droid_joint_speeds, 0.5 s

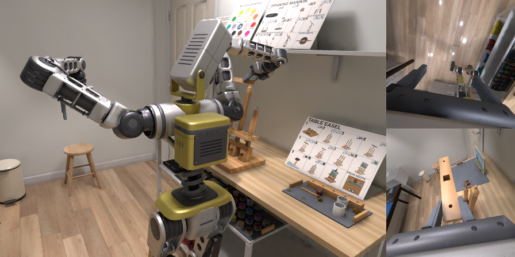R joints 154 1 72 112 -110 -109 73, 222 -480 463, 80 12 -58, -1 -98 -21, 36. L joints -20 126 35 105 125 -90 32, 382 315 329, 0 0 -100, 0 -100 0, 110. Torso joints 465. Base. Camera -783 502 612, 80 -52 -29, -54 -84 3

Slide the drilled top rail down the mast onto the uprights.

[0.14, 0.19, -0.12, -0.19, -0.13, -0.07, -0.07, 1.00, 0.00, 0.00, 0.00, 0.00, 0.00, 0.00, 0.00, 0.00, 0.000, -0.001, 0.000, 0.000]
